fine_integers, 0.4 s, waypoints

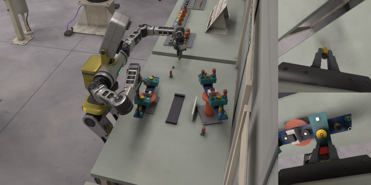R 248 -105 999, 1 0 -100, 0 -100 0, 21. L 382 538 901, 0 0 -100, 71 -70 0, 16. Base. Camera 743 -1414 2206, -26 72 -64, 95 30 -5
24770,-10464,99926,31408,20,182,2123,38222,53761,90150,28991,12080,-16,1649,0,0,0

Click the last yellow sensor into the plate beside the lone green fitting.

24727,-10373,99977,31416,63,-114,3115,36289,45679,96117,28514,13310,-39,0,-26,9,5
